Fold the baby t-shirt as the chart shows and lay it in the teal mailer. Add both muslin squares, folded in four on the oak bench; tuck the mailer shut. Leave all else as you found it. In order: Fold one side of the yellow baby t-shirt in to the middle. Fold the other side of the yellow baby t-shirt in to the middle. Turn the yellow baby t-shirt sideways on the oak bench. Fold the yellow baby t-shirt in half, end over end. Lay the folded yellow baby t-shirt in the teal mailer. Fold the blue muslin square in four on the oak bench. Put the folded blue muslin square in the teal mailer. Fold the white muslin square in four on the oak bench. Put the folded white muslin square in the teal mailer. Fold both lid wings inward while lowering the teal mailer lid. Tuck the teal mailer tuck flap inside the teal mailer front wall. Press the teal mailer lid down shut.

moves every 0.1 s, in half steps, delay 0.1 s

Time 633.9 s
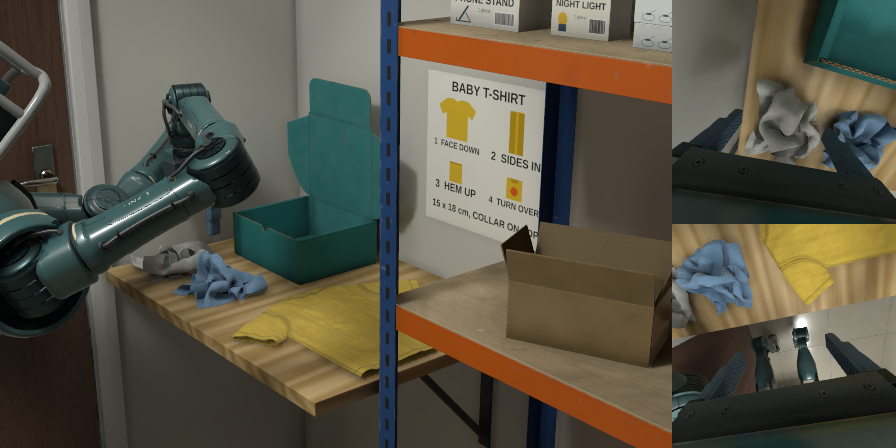C518 R436634673500600500561500421110e456590601 L426661763500600501561500421110e391636703

hold
R512498502503500496500
R529494506508500491500
R549490510511500484500
R567488513516500479500
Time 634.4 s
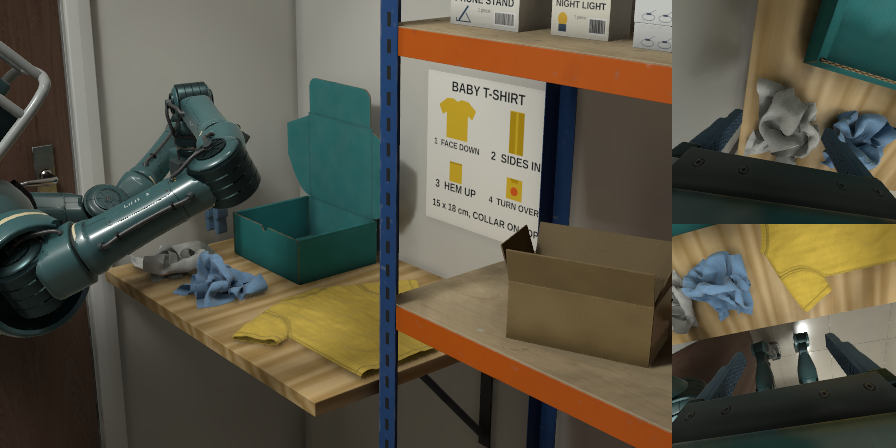C518 R442633674506600505561500421110e457590599 L426661763500600501561500421110e391636703

R576486517519500475500
R579484515519500475500
R577484515519500475500
R577484515519500475500e501500474
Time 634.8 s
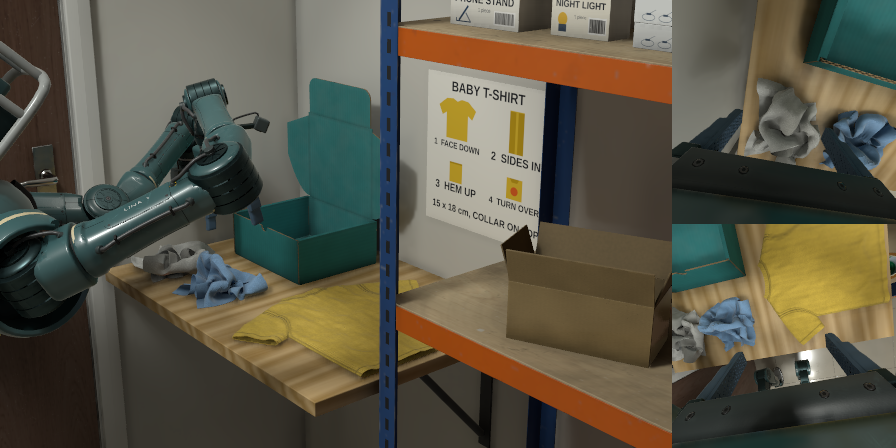C518 R459629678524595519561500421110e458591594 L426661763500600501561500421110e391636703

R577484515519500473500
R576482517519500473500
R577484515519500475500
R577482515519500475500
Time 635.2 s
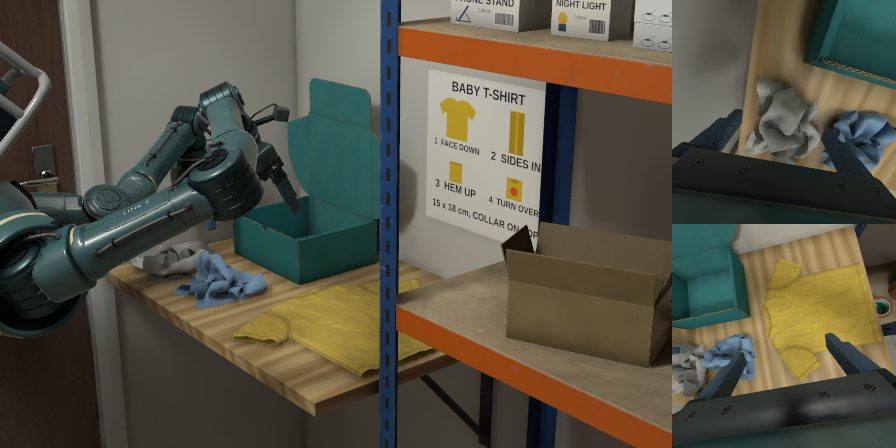C518 R476626681542585532561500421110e458592589 L426661763500600501561500421110e391636704

R577482515519500475500
R577482515519500475500
R577480515521500476500
R575480514521500476500
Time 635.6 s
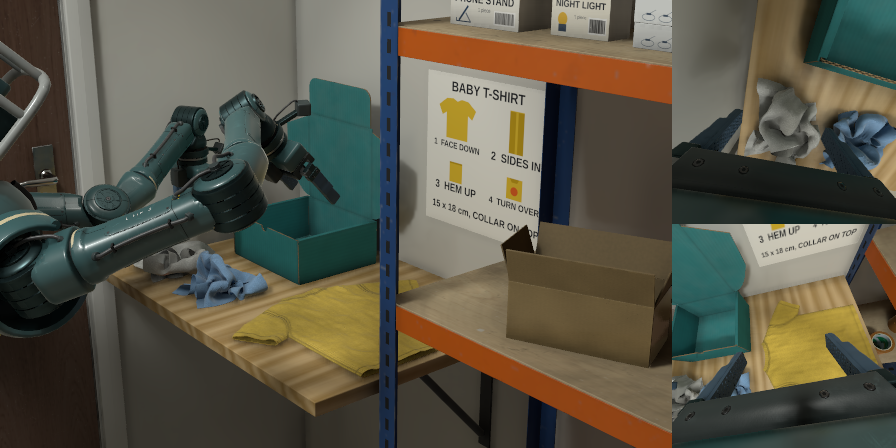C518 R493622685556571543561500421110e460595586 L426661763500600501561500421110e391636704

R575480513519502473500
R575480513519500473500e505514493
R565482513517500477500e503510494
R551486510514500482500
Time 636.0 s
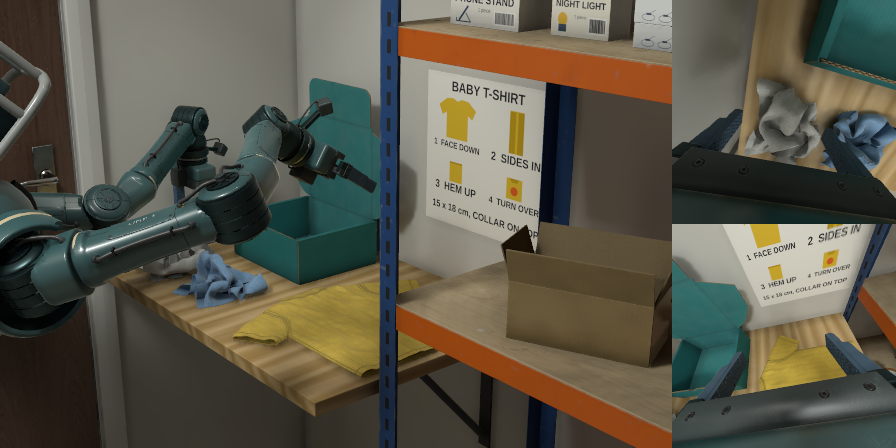C518 R509617687568552552561500421110e461598585 L426661763500600501561500421110e391636704

R531490506508500489500
hold
hold
hold
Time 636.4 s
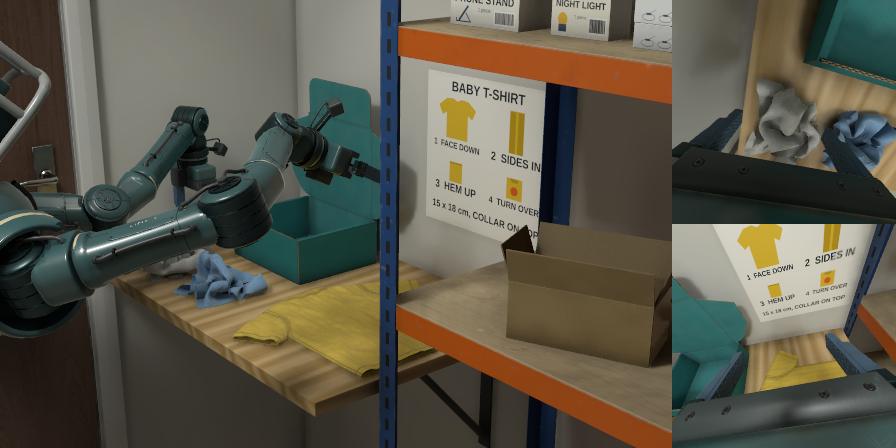C518 R513616688570547554561500421110e461600585 L426661763500600501561500421110e391636704

hold
R500496500e500496500 L500496500e500494500
R500484500e500484500 L500484500e500482500
R500468500e500468500 L500468500e500468500
R500454500e500458500 L500454500e500458502
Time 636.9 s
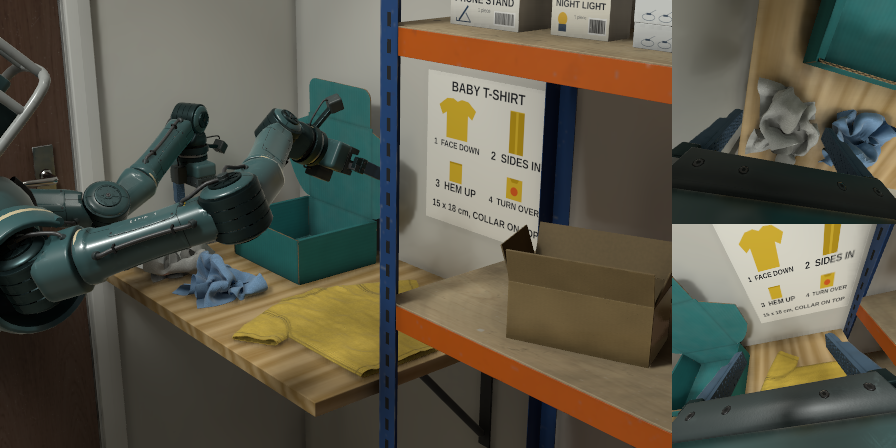C518 R513612688570547554561500421110e461596585 L426657763500600501561500421110e391632704

R500446500e498452500 L500446500e500452502
R500452500e500456500 L500452500e500454502
R500458500e500458500 L500458500e500458500
R500460500e500460500 L500460500e500458500
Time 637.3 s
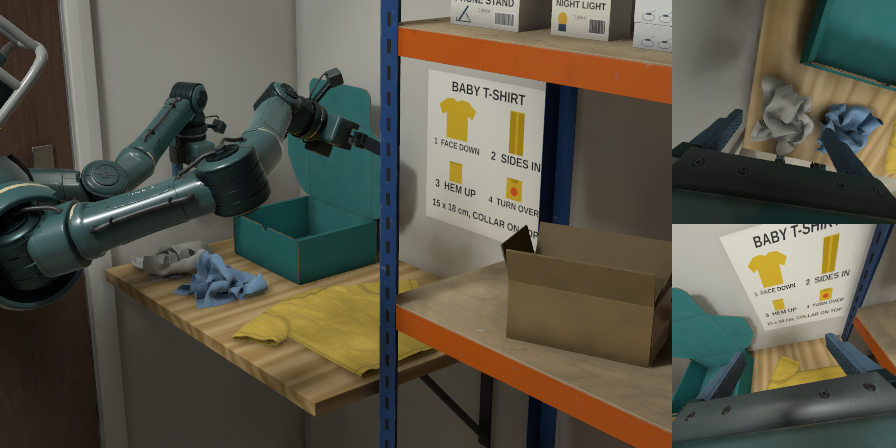C518 R513602688570547554561500421110e461586585 L426646763500600501561500421110e391622704

R500460502e500460500 L500460500e500460500
R500460502e500460500 L500460500e500460500
R500462500e500460498 L500462500e500462500
R500472500e501464496 L500472500e501466496
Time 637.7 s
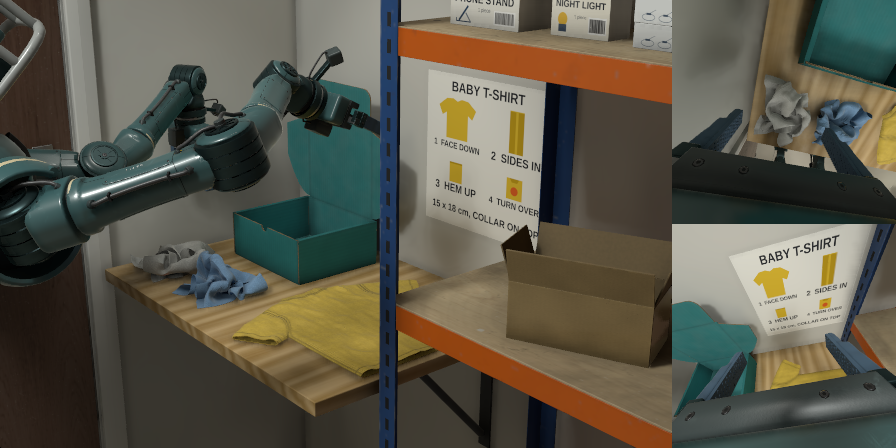C518 R513593688570547554561500421110e461577585 L426637763500600501561500421110e391613704

R500488500e501480496 L500488500
L500498500
hold
hold
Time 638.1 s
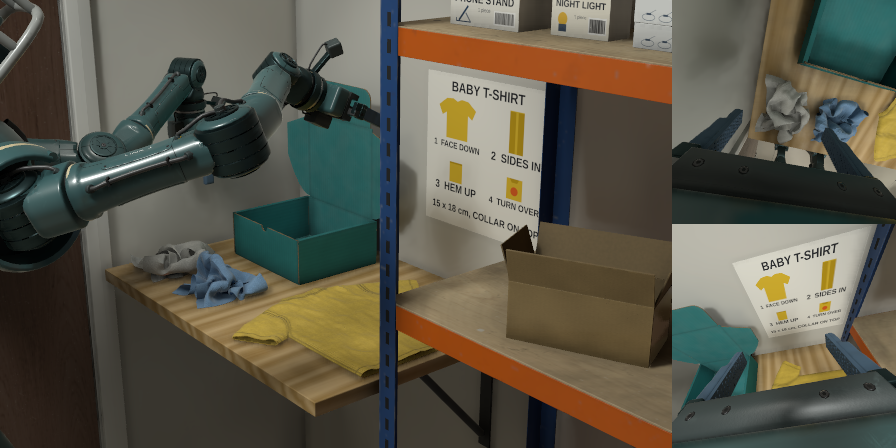C518 R513592688570547554561500421110e461575585 L426636763500600501561500421110e391611703

hold
R493506497501506504500
R487516491500512508500
R480526488499518514500
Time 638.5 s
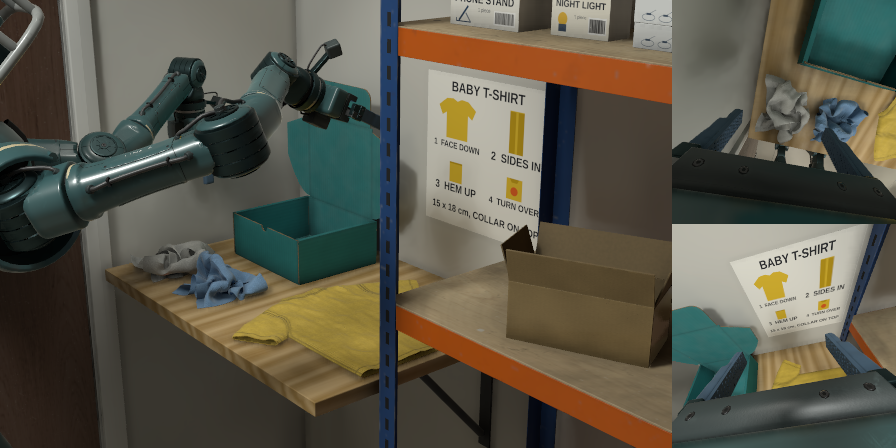C518 R511593687571549551557502418110e461575585 L426636763500600501561500421110e391611703

R474532487499524518500
R472536486499526518500
R472536486499524518500
R472536484498524520500
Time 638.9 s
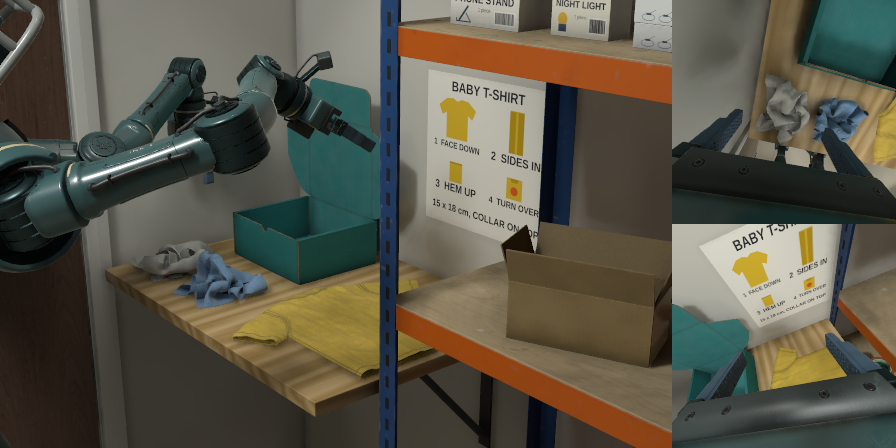C518 R505600684572559537541508409110e461574589 L426636763500600501561500421110e391611703

R472534484500526520500
R472534486501526518500
R470534486498524520500
R470534486498524520500
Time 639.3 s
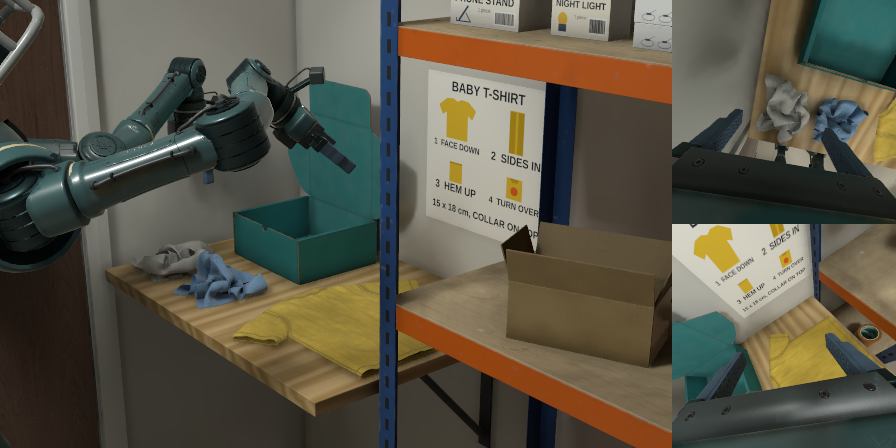C518 R499608681568570524522512403110e461574593 L426636763500600501561500421110e391611703

R472534486499526518500
R470534486499524518500
R470534486498524520500
R470534486498526520500
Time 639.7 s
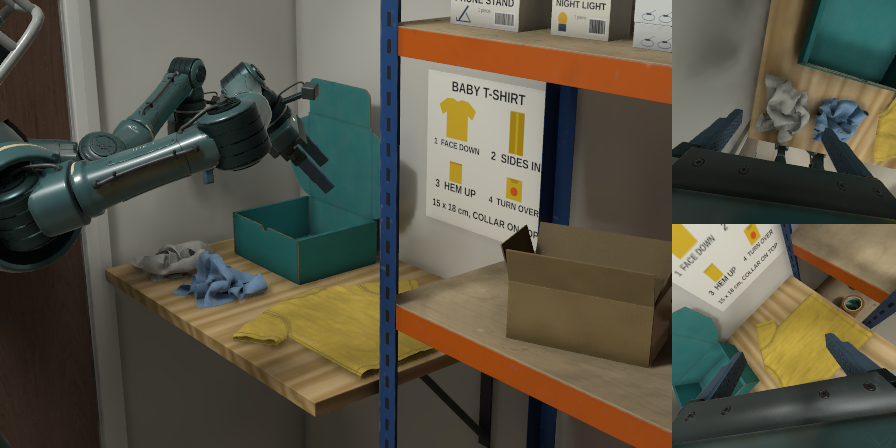C518 R493616678560579511501513401110e461575597 L426636763500600501561500421110e391611703

R470534486501526518500
R468534486501524518500
R468534486498524520500
R468534488498524520500
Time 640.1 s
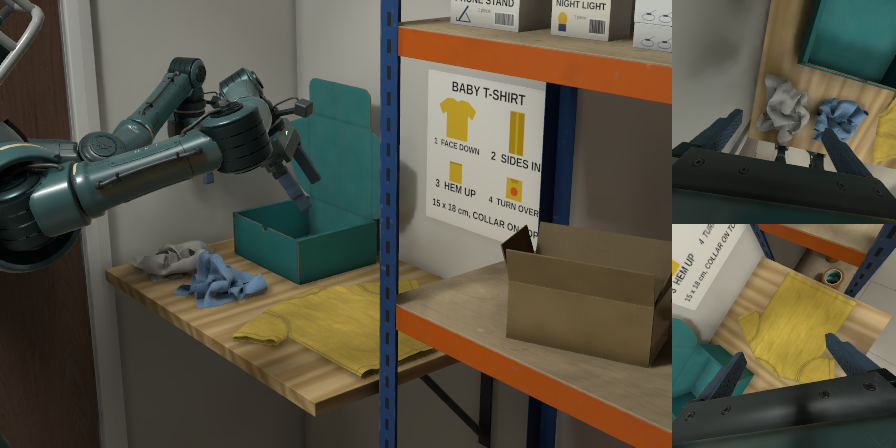C518 R485624674547588498478510403110e462578599 L426636763500600501561500421110e391611703

R468534488499524518500
R470534488499526518500
R470532488500526520500
R468532488500524520500
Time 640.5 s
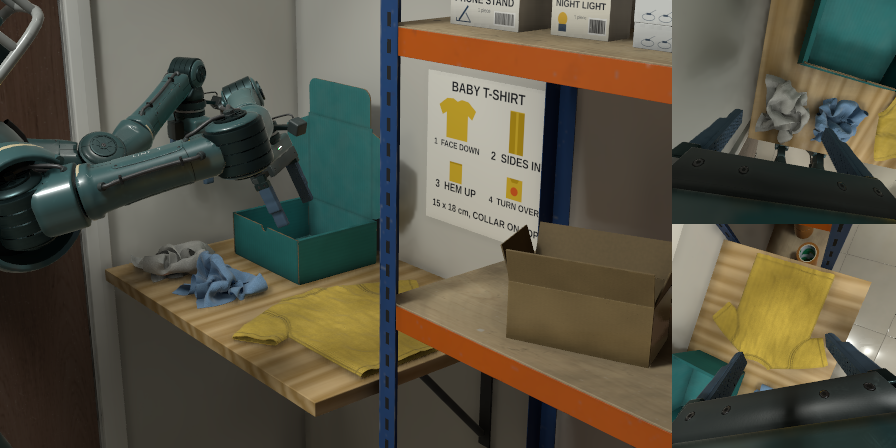C518 R479630672535593491461506408110e462581602 L426636763500600501561500421110e391611703

R466534487499524518500
R468532488499524518500e502510502
R467530490498524520500
R473526491499520516500
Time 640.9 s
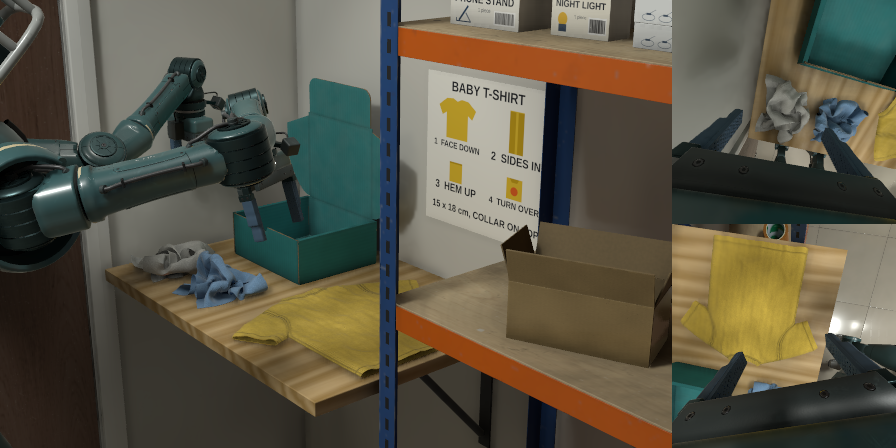C518 R472637669519597485444498417110e463584602 L426636763500600501561500421110e391611703

R481520494500514512500
R489510496501508506500
hold
R500500500
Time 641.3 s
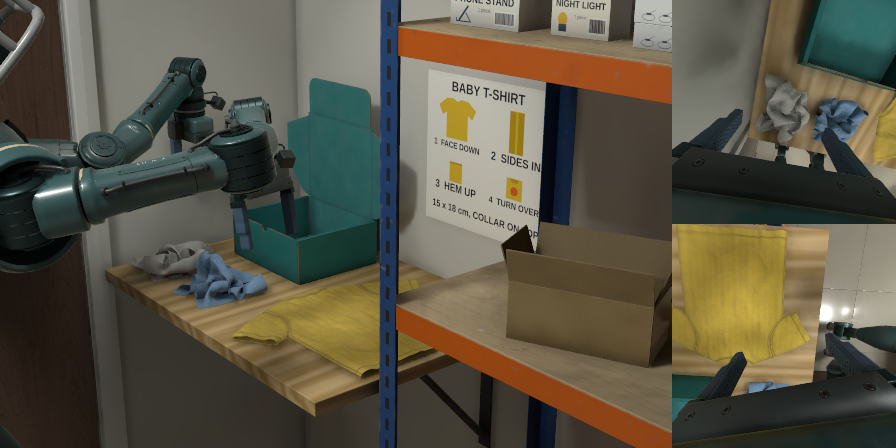C518 R469640669513598484439495421110e463586602 L426636763500600501561500421110e391611703

hold
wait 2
B503499495
B511496482
B523493464
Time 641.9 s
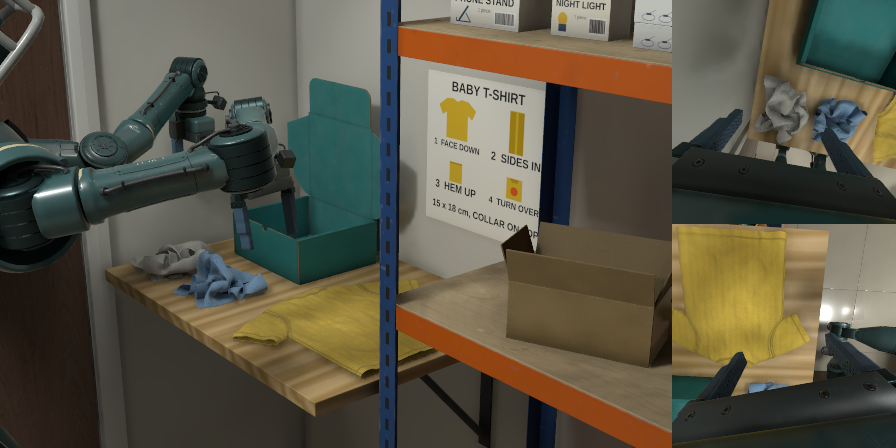C518 R471640667513598484437495422110e464586600 L430636762501600501559500419110e395611703

B532489449
B537487441
B537487441
B533489448
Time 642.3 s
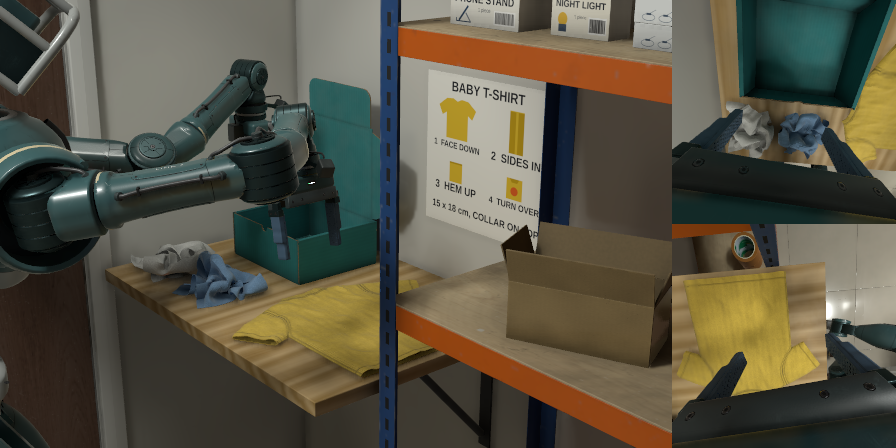C518 R492640649510598482425495434110e473586585 L467636750500600500545500411110e422611698

B525492461
B513496480
hold
hold
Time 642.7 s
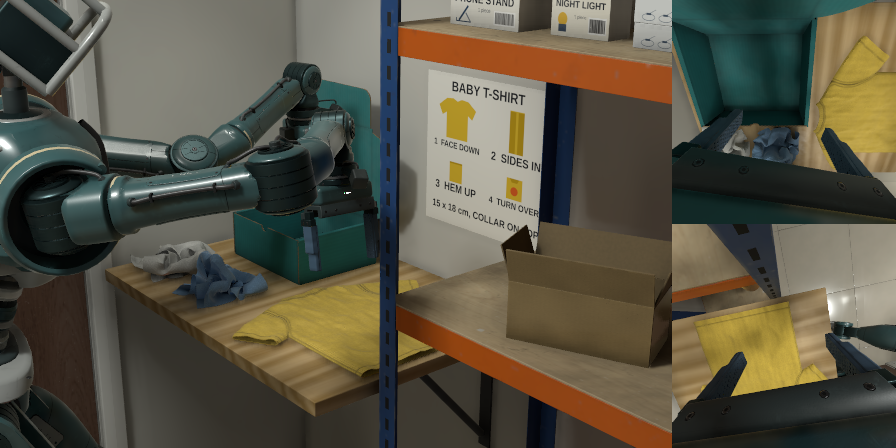C518 R500640640508598481420495440110e477586577 L483636742500600501538501407110e434611694

hold
hold
hold
hold
